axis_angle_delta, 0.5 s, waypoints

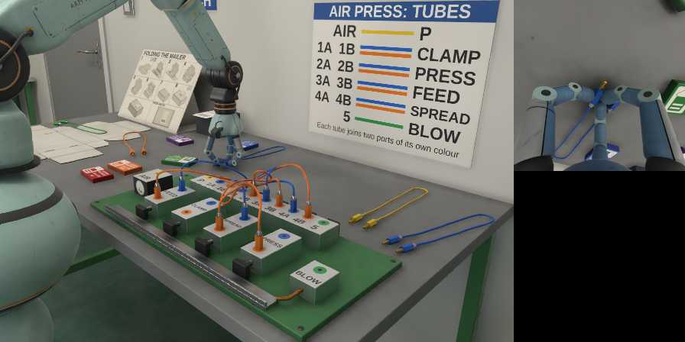R 561 -51 -2, 0 0 -100, 16 99 0, 11, tips 0 -16 132, 9 7 131, -10 7 131. Base. Camera -382 -778 406, 78 52 -34, 55 -83 0

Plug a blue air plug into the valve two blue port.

position: -1.7 -2.9 6.1; rotation: 0.03 0.01 -1.00 14.1; gripper: 0.0; thumb: 0.0 0.6 -0.2; index: 0.3 -0.3 0.1; middle: -0.1 -0.5 0.0
base: 0.0 0.0 0.0
